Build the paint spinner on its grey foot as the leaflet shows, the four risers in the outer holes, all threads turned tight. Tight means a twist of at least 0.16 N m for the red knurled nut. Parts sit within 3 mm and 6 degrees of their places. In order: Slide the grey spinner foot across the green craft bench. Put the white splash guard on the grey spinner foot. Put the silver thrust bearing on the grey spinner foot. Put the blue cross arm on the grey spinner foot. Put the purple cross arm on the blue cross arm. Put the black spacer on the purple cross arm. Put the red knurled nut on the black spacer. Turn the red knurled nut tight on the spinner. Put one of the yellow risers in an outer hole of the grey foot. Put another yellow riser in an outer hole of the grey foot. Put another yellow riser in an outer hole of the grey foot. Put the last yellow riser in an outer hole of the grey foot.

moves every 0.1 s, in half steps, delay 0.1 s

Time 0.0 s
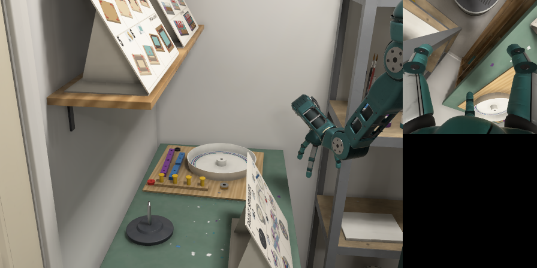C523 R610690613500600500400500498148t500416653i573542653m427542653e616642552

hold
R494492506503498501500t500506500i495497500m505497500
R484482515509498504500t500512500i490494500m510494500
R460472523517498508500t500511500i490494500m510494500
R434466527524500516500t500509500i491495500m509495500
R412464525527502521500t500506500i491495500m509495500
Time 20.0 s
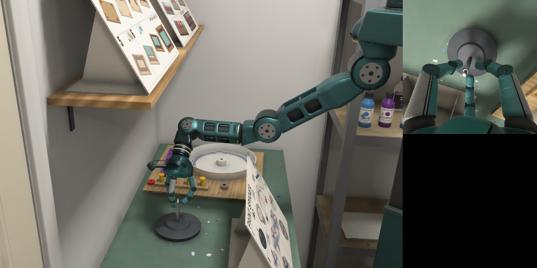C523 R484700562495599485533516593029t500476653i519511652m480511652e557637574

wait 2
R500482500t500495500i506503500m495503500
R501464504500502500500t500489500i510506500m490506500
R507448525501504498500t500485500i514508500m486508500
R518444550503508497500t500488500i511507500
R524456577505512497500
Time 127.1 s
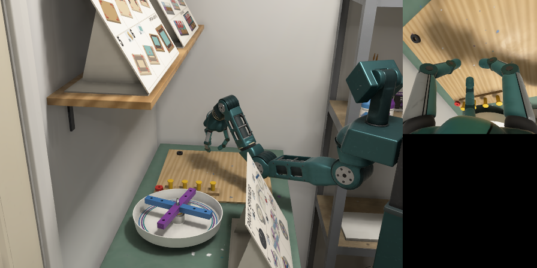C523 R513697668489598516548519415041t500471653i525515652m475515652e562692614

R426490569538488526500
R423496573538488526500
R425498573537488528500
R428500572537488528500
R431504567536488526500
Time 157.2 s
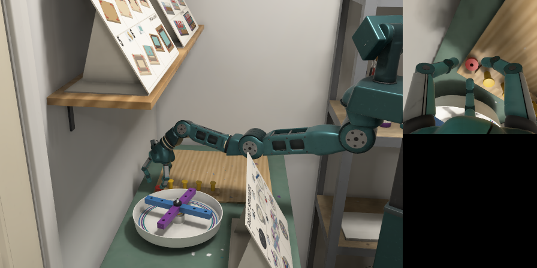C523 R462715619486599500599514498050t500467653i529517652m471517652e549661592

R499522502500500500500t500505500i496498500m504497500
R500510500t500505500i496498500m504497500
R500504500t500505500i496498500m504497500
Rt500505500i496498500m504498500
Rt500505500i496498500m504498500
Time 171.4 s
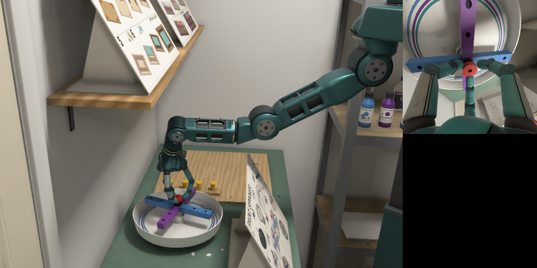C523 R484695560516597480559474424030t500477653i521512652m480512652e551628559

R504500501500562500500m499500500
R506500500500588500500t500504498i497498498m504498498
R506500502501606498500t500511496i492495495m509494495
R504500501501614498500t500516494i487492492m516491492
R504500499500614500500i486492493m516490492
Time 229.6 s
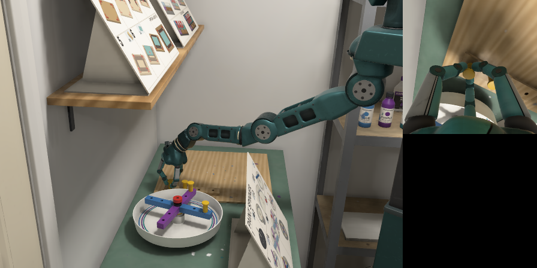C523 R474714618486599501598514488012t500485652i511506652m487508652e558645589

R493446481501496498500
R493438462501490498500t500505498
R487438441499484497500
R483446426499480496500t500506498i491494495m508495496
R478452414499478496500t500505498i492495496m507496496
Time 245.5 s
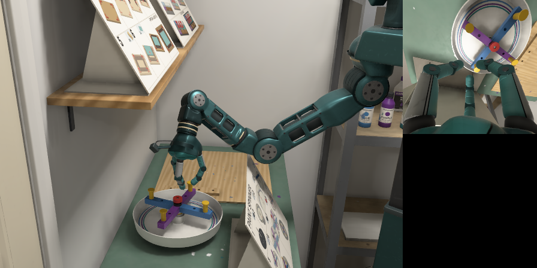C523 R492669539500600504533496594030t500477652i520512652m479512652e553647556

hold
hold
hold
hold
hold
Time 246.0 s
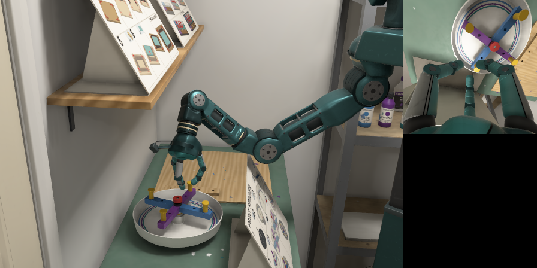C523 R492669539500600504533496594030t500477652i520512652m479512652e553647556

hold
hold
hold
hold
hold
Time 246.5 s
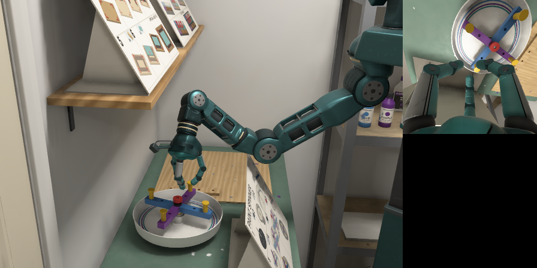C523 R492669539500600504533496594030t500477652i520512652m479512652e553647556

done
